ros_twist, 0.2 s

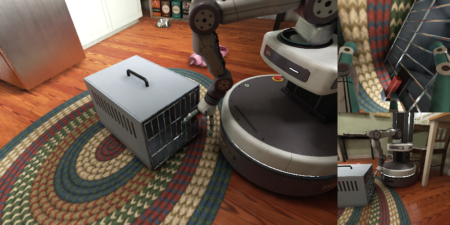R 342 -100 172, 34 -12 -93, 44 -85 27, 119, tips 0 -69 123, 59 34 123, -69 40 118. Camera 572 484 775, -14 -75 -65, -97 24 -8

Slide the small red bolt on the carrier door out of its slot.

twist: {linear: {x: 0.023, y: 0.021, z: 0.000}, angular: {x: 0.03, y: -0.02, z: 0.01}}
gripper: {position: 0.116}
thumb: {thumb_x: 0.000, thumb_y: 0.000, thumb_z: 0.000}
index: {index_x: 0.000, index_y: 0.000, index_z: 0.000}
middle: {middle_x: 0.019, middle_y: -0.014, middle_z: -0.001}
